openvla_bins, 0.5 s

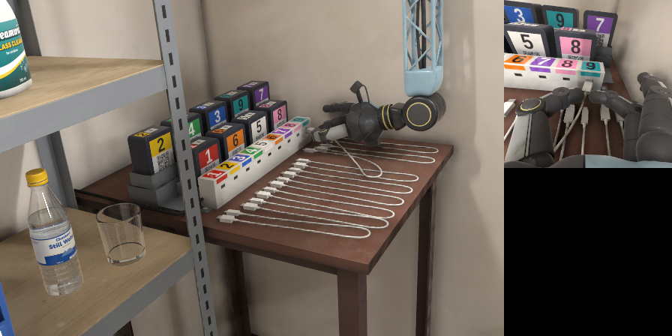R 172 -97 1378, -79 12 59, 51 -40 76, 7, tips 0 -19 161, 30 95 177, 0 11 160, -30 94 176. Base. Camera 484, -9 -92 -37

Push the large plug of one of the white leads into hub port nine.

121 127 132 128 128 128 0 128 128 128 128 128 128 128 128 128 128 128 128 128 128 128
